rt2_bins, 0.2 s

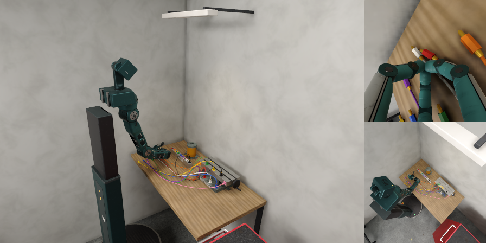R 417 275 871, -1 76 -65, 0 -65 -76, 0, tips 0 -9 150, 6 4 150, -7 4 150. Base. Camera -559 -1319 1940, 59 71 -37, 77 -64 2

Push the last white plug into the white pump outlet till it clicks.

0 128 128 127 128 128 128 246 128 118 133 140 136 136 117 134 136 128 128 128
